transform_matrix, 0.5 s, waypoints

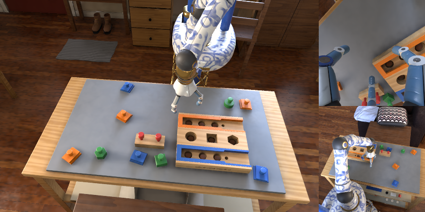R 477 -58 103, -15 5 -99, 90 41 -11, 110, tips 0 -66 146, 53 31 146, -54 31 147. Base. Camera 1153 -103 843, -65 -6 -76, -10 100 1
matrix: -0.403 0.904 -0.145 0.477 0.909 0.414 0.051 -0.058 0.106 -0.111 -0.988 0.103; gripper: 0.110; thumb: 0.000 -0.066 0.146; index: 0.053 0.031 0.146; middle: -0.054 0.031 0.147
base: 0.000 0.000 0.000

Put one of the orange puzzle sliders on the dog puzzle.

matrix: -0.101 0.990 -0.100 0.490 0.994 0.105 0.036 -0.140 0.047 -0.096 -0.994 0.098; gripper: 0.072; thumb: 0.000 -0.050 0.146; index: 0.033 0.019 0.147; middle: -0.034 0.020 0.147
